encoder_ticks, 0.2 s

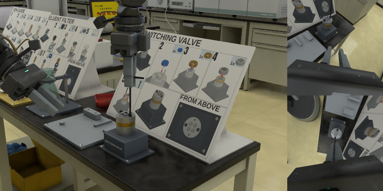R joints 102 -2 -131 71 -53 24 -141, 599 -69 189, 0 0 -100, 79 62 0, 3. L joints 32 31 -68 122 -23 -57 -117, 444 21 124, 54 -54 -65, -70 -71 0, 24. Torso joints 835. Base. Camera 194 -764 423, 51 80 -32, 84 -54 0
3213,2026,559,2860,1440,2323,439,3,2407,2399,1274,3437,1783,1403,712,24,835,0,0,2048

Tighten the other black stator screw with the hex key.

3213,2026,559,2858,1439,2324,441,0,2407,2399,1274,3437,1784,1403,712,24,835,0,0,2048
